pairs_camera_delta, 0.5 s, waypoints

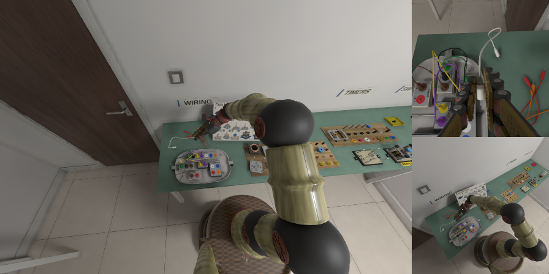R -57 -1 857, -65 47 59, -10 -83 55, 11. Base. Camera 933, 0 -56 -83

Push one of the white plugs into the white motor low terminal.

position x=+47 y=+95 z=+71 rotation rx=-2.1 ry=-16.8 rz=+11.6 grip=-2 | base forward=+0 left=+0 turn_left=+0.0
